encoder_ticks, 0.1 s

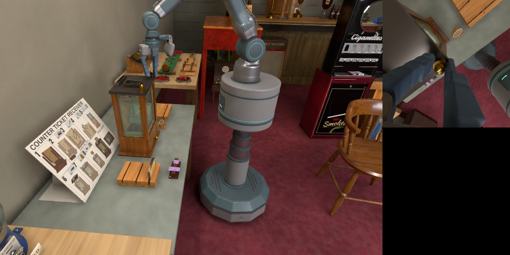R joints -13 26 103 0 51 -102, 547 119 363, 0 0 -100, -91 -42 0, 24. Torso joints 243. Base. Camera 432 1265 743, -6 -85 -52, -100 6 2
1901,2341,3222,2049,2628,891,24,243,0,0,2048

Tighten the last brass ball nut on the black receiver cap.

1893,2340,3225,2049,2621,1198,0,243,0,0,2048
